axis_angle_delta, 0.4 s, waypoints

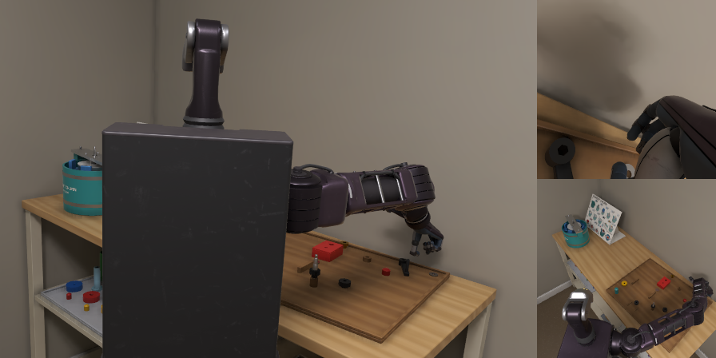R 512 -608 50, 0 0 -100, 41 -91 0, 16, tips 14 19 90, 14 60 91, 5 36 62, -9 33 55, -18 33 50. Base. Camera -777 -21 547, 97 -11 -22, -10 -99 7

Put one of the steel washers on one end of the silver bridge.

position: -2.4 -2.0 -1.0; rotation: 0.01 0.00 -1.00 8.2; gripper: 1.6; thumb: 0.0 0.0 0.0; index: 0.0 0.0 0.0; middle: 0.0 0.0 0.0; ring: 0.0 0.0 0.0; little: 0.0 0.0 0.0
base: 0.0 0.0 0.0
